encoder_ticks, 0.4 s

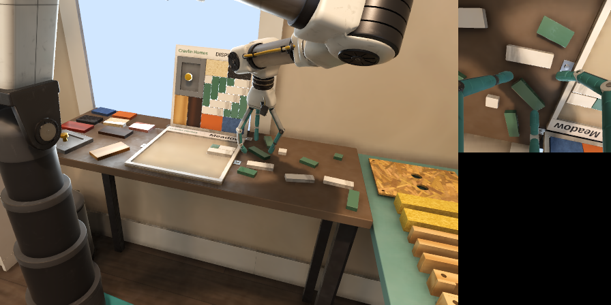R joints 55 68 -83 117 59 -67 -25, 496 -335 56, 16 2 -99, 17 98 5, 77, tips 0 -45 200, 39 22 200, -39 22 200. Torso joints 459. Base. Camera -345 -524 477, 84 28 -47, 34 -94 5
2673,2820,1103,3384,2716,1281,1762,77,0,-45,200,39,22,200,-39,22,200,459,0,0,2048

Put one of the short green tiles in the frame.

2716,2825,1124,3197,2881,1260,1412,78,0,-45,200,39,22,200,-40,22,200,459,0,0,2048
